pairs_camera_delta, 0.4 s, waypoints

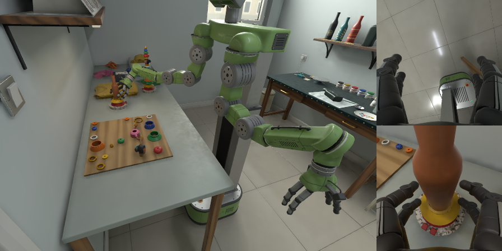R -535 -226 1322, -54 81 -22, -77 -38 51, 70, tips 18 -43 147, 18 43 146, -18 44 146, -18 -44 146. L 409 271 598, 4 91 41, -100 3 3, 126, tips 18 74 147, 18 -74 147, -18 -74 147, -18 74 147. Base. Camera 664, 4 -83 -56

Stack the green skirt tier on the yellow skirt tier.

R: position x=+47 y=-39 z=+0 rotation rx=+0.0 ry=+2.9 rz=+1.9 grip=-7 thumb thumb_x=+0 thumb_y=+4 thumb_z=+0 index index_x=+0 index_y=-7 index_z=+0 middle middle_x=+0 middle_y=-7 middle_z=+0 ring ring_x=+0 ring_y=+6 ring_z=+0 | L: position x=+0 y=+0 z=+0 rotation rx=+0.1 ry=+0.0 rz=+0.1 | base forward=+0 left=+0 turn_left=+0.0
